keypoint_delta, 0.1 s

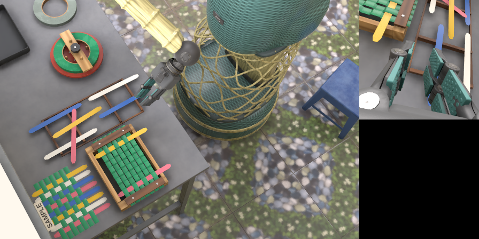R -18 1598 759, -62 66 -42, -55 2 83, 27. Base. Camera 1684, 6 92 39, 100 -7 0

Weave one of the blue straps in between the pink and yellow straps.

R501506545500498499500498499 B500500500
